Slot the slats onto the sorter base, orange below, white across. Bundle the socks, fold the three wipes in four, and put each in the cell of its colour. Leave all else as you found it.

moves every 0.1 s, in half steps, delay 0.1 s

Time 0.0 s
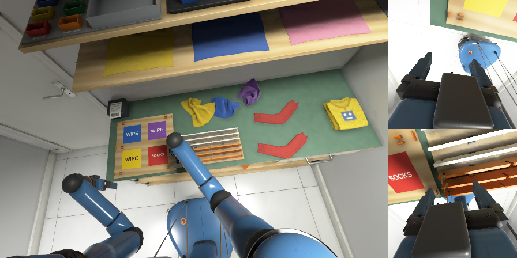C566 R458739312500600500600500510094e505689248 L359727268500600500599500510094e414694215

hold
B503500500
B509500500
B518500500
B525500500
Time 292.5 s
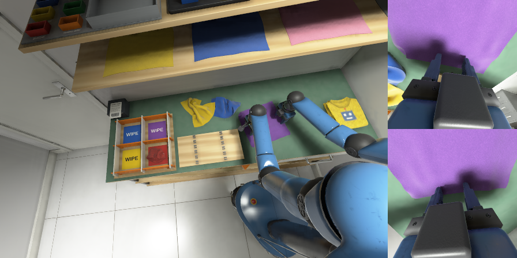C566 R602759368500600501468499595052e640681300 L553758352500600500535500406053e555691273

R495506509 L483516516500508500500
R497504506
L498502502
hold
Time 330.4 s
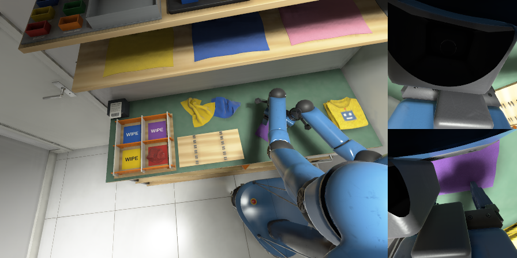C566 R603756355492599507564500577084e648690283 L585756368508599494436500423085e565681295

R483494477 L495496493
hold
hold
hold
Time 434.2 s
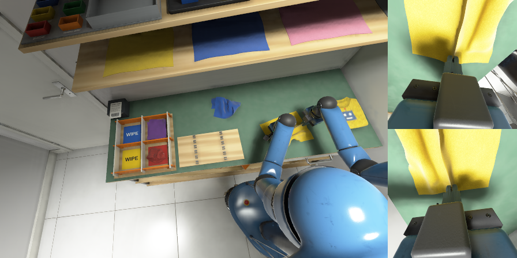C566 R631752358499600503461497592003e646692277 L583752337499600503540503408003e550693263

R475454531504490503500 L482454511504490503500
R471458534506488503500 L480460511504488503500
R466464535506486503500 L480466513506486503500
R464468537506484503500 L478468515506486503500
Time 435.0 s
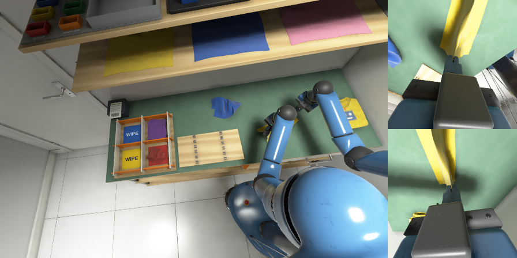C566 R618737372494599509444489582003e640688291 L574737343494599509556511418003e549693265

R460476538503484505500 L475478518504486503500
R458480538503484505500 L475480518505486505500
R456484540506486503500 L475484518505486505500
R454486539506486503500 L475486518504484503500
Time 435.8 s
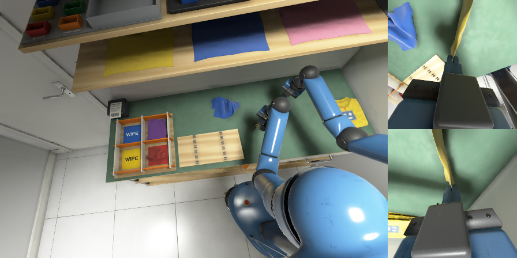C566 R597730391486598513427481566003e631677308 L562729352486598513573519434003e549691270

R474492522504492503500 L484494512502490502500
R481494515502494502500 L489496506502494502500
R491496507 L495498503
hold
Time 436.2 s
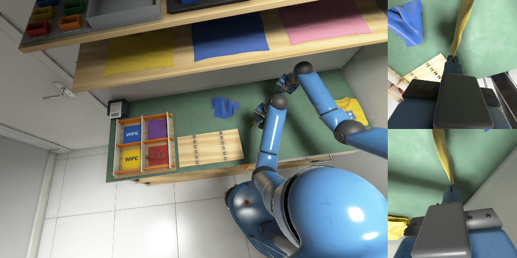C566 R593728395484598513424479562003e629674312 L560728354484598514576521438003e549691271

hold
hold
hold
hold
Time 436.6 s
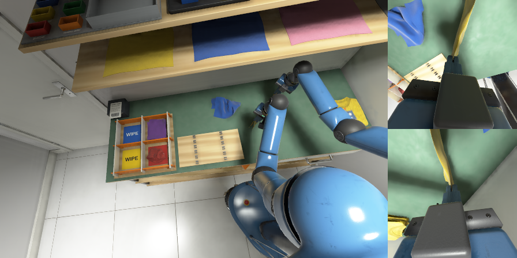C566 R593728394484598513425479562003e629674312 L560728354484598514576521438003e549691271

hold
hold
hold
hold
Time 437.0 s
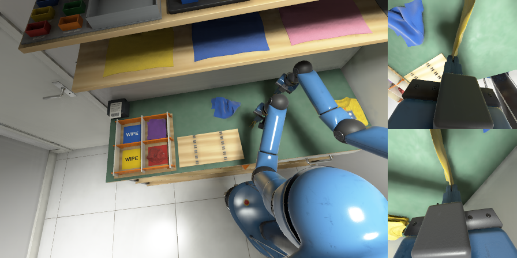C566 R593728394484598513425479562003e629674312 L560729354484598514575521438003e549691271

hold
hold
hold
hold
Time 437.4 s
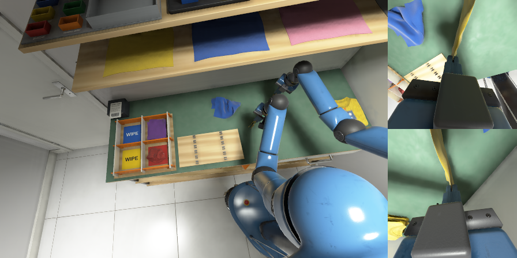C566 R593728394484598513425479562003e629674312 L560729354484598514575521438003e549691271

hold
hold
hold
hold
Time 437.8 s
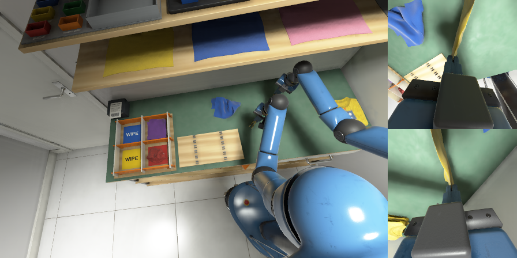C566 R593728394484598513425479562003e629674312 L560729354484598514575521438003e549691271

hold
hold
hold
hold
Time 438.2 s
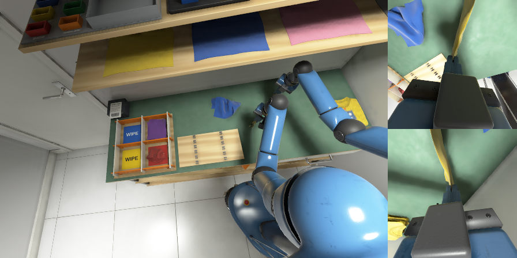C566 R593728394484598513425479562003e629674312 L560729354484598514575521438003e549691271

R493502503 L494500501
R485504506 L485502504
R476504509502500500500 L476504509
R472506510504500503500 L472508510502500502500
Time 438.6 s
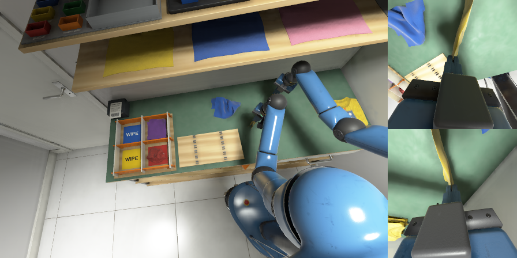C566 R589729396484598514425479562003e628672313 L556729355484598514575521438003e548691272

R479516505505500505500 L479516505505500505500
R493526495505500507500 L490526497507500507500
R510526485508500511500 L510526485509500509500
R523520479510500514500 L523522479510500512500
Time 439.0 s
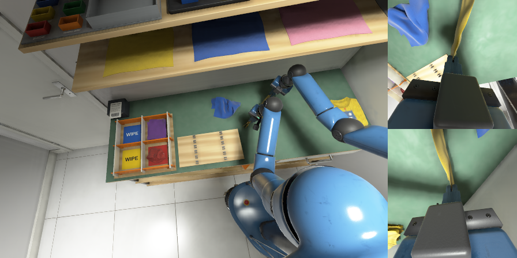C566 R588734395479596518426472561003e629675310 L555734355479596518574528439003e547692268

R530520474510500514500 L530518476510500514500
R530516474510500514500 L530516474510500514500
R530518476512500512500 L528518474510500514500
R526520478512500512500 L528520478510500512500
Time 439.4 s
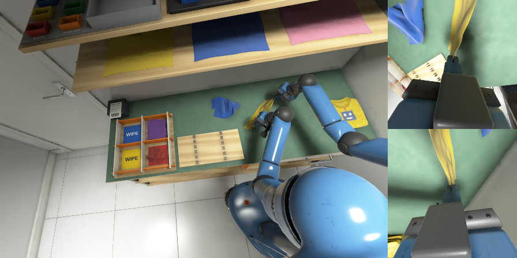C566 R595738390469592526429460558003e636684298 L561738349469592525571540442003e548693261

R526522478508500511500 L528522478511500510500
R526526478508500511500 L526524478509500509500
R525528480509500509500 L525526480509500509500
R525526480509500509500 L525526480509500509500
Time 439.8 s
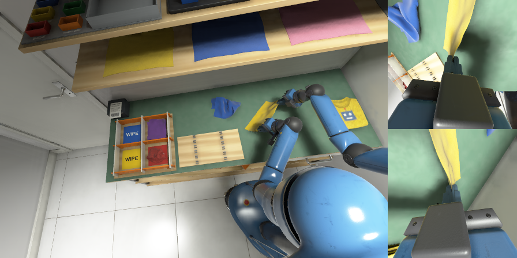C566 R600744385462587532433450555003e641689289 L567744344462587532567550445003e548694257

R525526480509500509500 L525526480509500509500
R526528478508500511500 L525528480507500509500
R525528480508500511500 L526528478507500509500
R525526480509500509500 L526526478509500509500
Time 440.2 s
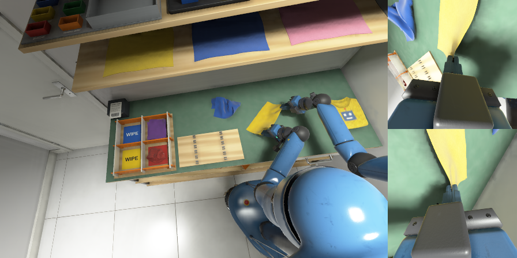C566 R606750380455581537437442552003e645692280 L573750340456582537563558448003e550694256

R526526478509500509500 L526526478509500509500
R526526478509500509500 L525526480507500509500
R523524479507500509500 L523522481507500509500
R520518485505500507500 L521518483505500507500
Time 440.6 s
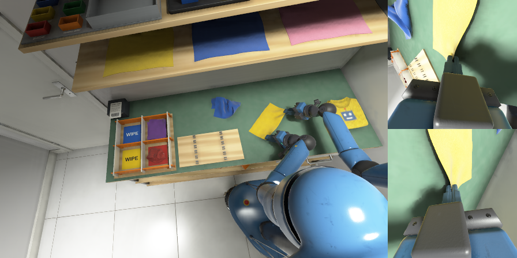C566 R612755376450576542442434548003e648693274 L578755335450576542559565452003e552694256

R516514488503500505500 L514514488503500505500
R509510491504500503500 L509510491504500503500
R505506495 L505504495502500502500
hold
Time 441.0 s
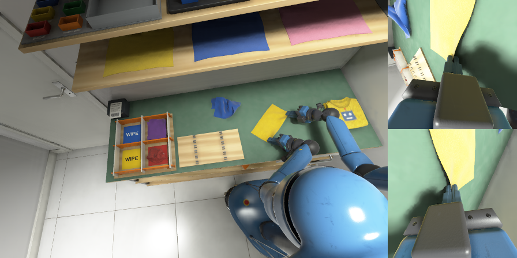C566 R614758374448573544443432546003e648694271 L581758333447573543557568454003e554693257

hold
hold
R500494500500500500511 L500496500500500500511
R500492500 L500492500
hold
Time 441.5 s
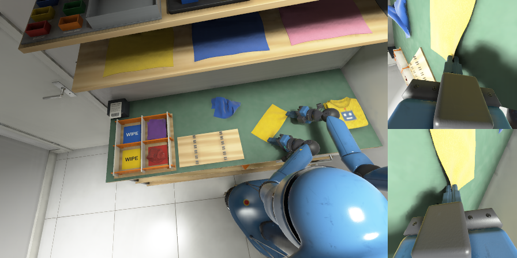C566 R614757374448573544443432546003e648694271 L581757333447573543557568454003e554693257

R500498500 L500498500
R500498500
hold
hold
hold
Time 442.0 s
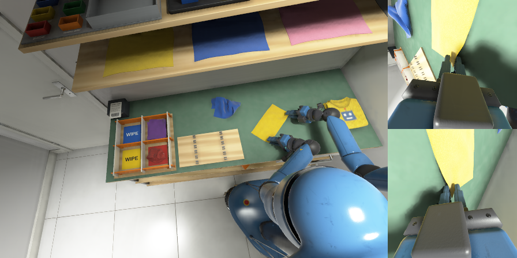C566 R614757374448573544443432546014e648694271 L581757333447573543557568454014e554693257

hold
R509494491500500500503 L509494491500500500503
R519488483498500500509 L519490485500500500509
R521482479496504497500 L518482489497506495500
R519476479491508495517 L511476496493512491517
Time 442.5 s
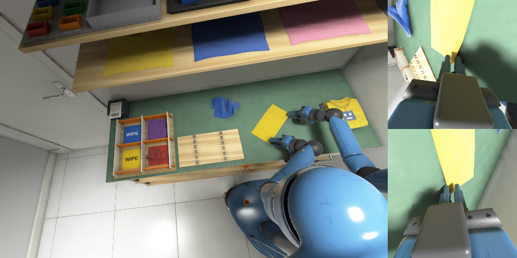C566 R618754370450575543443434549029e649694267 L584754331451575544557566451029e554694256

R511472479485514490500 L499474506490518486500
R507470483482518487507 L491470517487522482506
R502472484482520487500 L487472522485524481500
R498478486481522489504 L486478526486526486505
